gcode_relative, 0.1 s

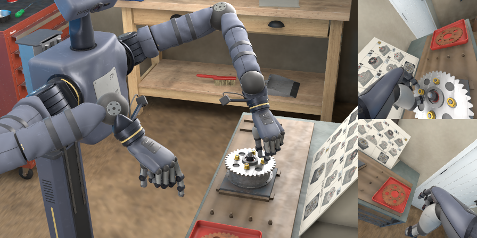R 460 -323 1102, 0 0 -100, 100 0 0, 56, tips 15 -1 125, 15 95 126, 6 44 74, -10 40 65, -22 39 59. L 587 82 973, 0 0 -100, -73 69 0, 9, tips 15 -29 125, 15 -64 126, 7 -43 72, -10 -40 66, -22 -39 59. Base. Camera 939 -1208 1826, -38 79 -48, 91 42 -4

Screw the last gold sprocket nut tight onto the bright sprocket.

T1 G91 G1 X0.0 Y0.0 Z0.0 A0.0 B0.0 C0.0 S56.2
T2 G91 G1 X0.3 Y-0.1 Z-1.0 A0.0 B0.0 C0.0 S4.6
T2 M100 (thumb) 0.1 -4.9 0.0
T2 M100 (index) 1.1 5.8 0.1
T2 M100 (middle) 0.0 -1.0 0.7
